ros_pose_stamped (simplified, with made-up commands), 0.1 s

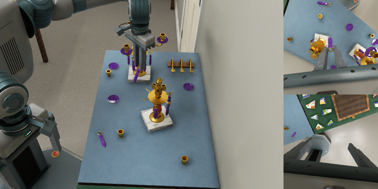R 478 -211 1180, 0 0 -100, 0 -100 0, 128. L 422 388 1056, 0 1 -100, -93 36 1, 21. Base. Camera 893 -414 1821, -35 61 -71, 87 50 0
right_pose: {position: {x: 0.4777, y: -0.2110, z: 1.1796}, orientation: {x: 1.000, y: 0.000, z: -0.001, w: 0.001}}
right_gripper: {position: 0.1280}
left_pose: {position: {x: 0.4221, y: 0.3885, z: 1.0561}, orientation: {x: 0.567, y: -0.824, z: -0.004, w: 0.000}}
left_gripper: {position: 0.0213}
base: {forward: 0.0000, left: 0.0000, turn_left: 0.000}

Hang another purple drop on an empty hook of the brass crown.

right_pose: {position: {x: 0.4780, y: -0.2108, z: 1.1795}, orientation: {x: 1.000, y: 0.000, z: -0.001, w: 0.000}}
left_pose: {position: {x: 0.4335, y: 0.3513, z: 0.9840}, orientation: {x: 0.466, y: -0.885, z: 0.001, w: 0.001}}
left_gripper: {position: 0.0201}
base: {forward: 0.0000, left: 0.0001, turn_left: 0.000}
